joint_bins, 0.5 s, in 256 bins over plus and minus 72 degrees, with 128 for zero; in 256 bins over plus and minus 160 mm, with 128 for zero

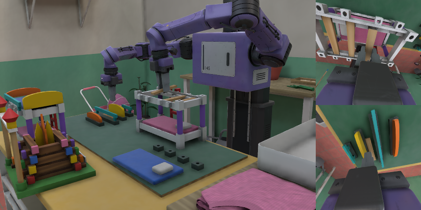R joints 80 75 99 108 -57 -114 -15, 466 -375 116, -2 -6 -100, 100 -9 -2, 0. L joints 122 12 69 96 -25 -93 101, 416 -26 209, -10 0 -99, 2 -100 0, 20. Torso joints 681. Base. Camera 1152 918 440, -58 -78 -25, -80 60 -3

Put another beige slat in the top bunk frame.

122 128 123 123 118 145 111 0 128 128 128 128 128 128 128 0 128 128 128 128
